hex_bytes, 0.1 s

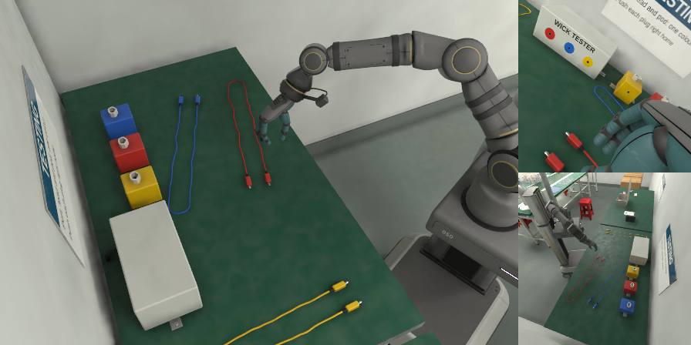R 28 809 780, 5 99 -15, -96 1 -29, 24, tips 13 21 105, 18 57 105, 3 58 105. Base. Camera 940, -1 77 64, 100 1 0

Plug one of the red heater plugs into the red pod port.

7FF8138E47F3806856B40800800800800800800800800800800800800
